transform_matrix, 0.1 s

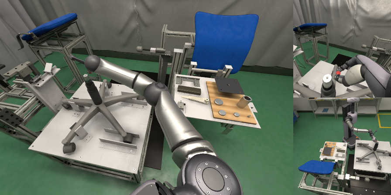R 755 -106 184, 50 44 -75, 66 -76 0, 3, tips 12 27 104, 13 48 106, 5 38 53, -8 35 47. Base. Head -35 48. Camera 116 -47 580, 55 -38 -74, -57 -82 0
matrix: 0.567 0.656 0.499 0.755 0.489 -0.755 0.436 -0.106 0.663 -0.003 -0.749 0.184; gripper: 0.003; thumb: 0.012 0.027 0.104; index: 0.013 0.048 0.106; middle: 0.005 0.038 0.053; ring: -0.008 0.035 0.047
base: 0.000 0.000 0.000
head: -0.612 0.838

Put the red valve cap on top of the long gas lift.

matrix: 0.567 0.656 0.499 0.757 0.490 -0.755 0.436 -0.100 0.663 -0.003 -0.749 0.183; gripper: 0.000; thumb: 0.013 0.036 0.102; index: 0.014 0.040 0.102; middle: 0.005 0.037 0.053
